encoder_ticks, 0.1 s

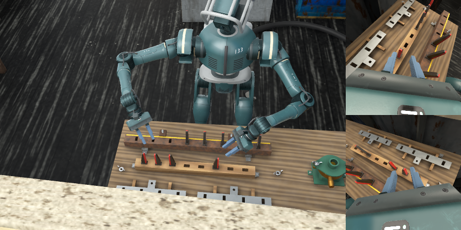R joints 72 72 -67 94 -78 54 -24, 561 -338 210, 55 46 -70, 64 -77 0, 36. L joints 64 33 -59 89 -94 61 -24, 562 36 172, 26 -69 -68, -93 -36 1, 36. Torso joints 375. Base. Camera 1478 8 1589, -61 -14 -78, -14 99 -7
2867,2868,1290,3115,1164,2660,1773,36,2781,2420,1376,3060,981,2741,1778,36,375,0,0,2048

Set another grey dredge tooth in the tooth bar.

2867,2868,1290,3115,1165,2660,1773,36,2810,2303,1382,2855,1102,2823,1499,36,375,0,0,2048
